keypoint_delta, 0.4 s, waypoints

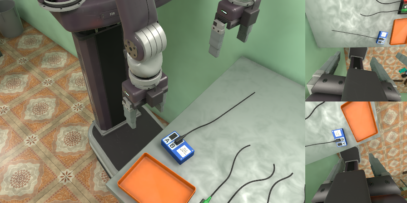R -17 532 412, -1 100 0, -80 -1 -60, 76. L 198 429 564, 0 100 0, -81 0 -59, 94. Camera 1519, 0 76 65, 100 0 0

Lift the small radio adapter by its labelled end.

R570605532502500502503502501 L500500500
